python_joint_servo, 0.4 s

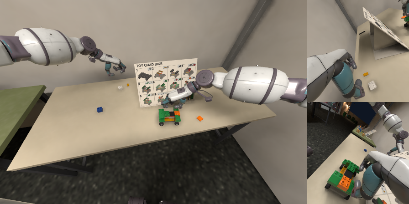R joints 112 49 -104 107 123 -43 -64, 610 -60 84, -2 17 -99, -16 97 17, 21, tips 25 30 132, 25 88 135, 9 54 93. L joints 126 54 -115 78 126 -43 -47, 842 352 137, 1 0 -100, -60 80 -1, 25, tips 24 -26 133, 25 -90 135, 9 -54 92. Torso joints 420. Base. Head 6 51. Camera 217 8 607, 63 7 -77, 11 -99 0
right.servo_j([1.960, 0.862, -1.814, 1.868, 2.148, -0.743, -1.115])
right.gripper.move(0.021)
right.move_thumb(0.025, 0.030, 0.132)
right.move_index(0.025, 0.088, 0.135)
right.move_middle(0.009, 0.054, 0.093)
left.servo_j([2.202, 0.945, -2.009, 1.361, 2.203, -0.743, -0.828])
left.gripper.move(0.025)
left.move_thumb(0.024, -0.026, 0.133)
left.move_index(0.025, -0.090, 0.135)
left.move_middle(0.009, -0.054, 0.092)
torso.move(0.420)
base.move(0.000, 0.000, 0.000)
head.move(0.109, 0.885)

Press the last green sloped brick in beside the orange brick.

right.servo_j([1.931, 0.855, -1.811, 1.850, 2.144, -0.736, -1.136])
right.gripper.move(0.024)
right.move_thumb(0.024, 0.026, 0.135)
right.move_middle(0.009, 0.054, 0.092)
left.servo_j([2.198, 0.940, -2.007, 1.354, 2.206, -0.745, -0.831])
left.move_index(0.024, -0.090, 0.135)
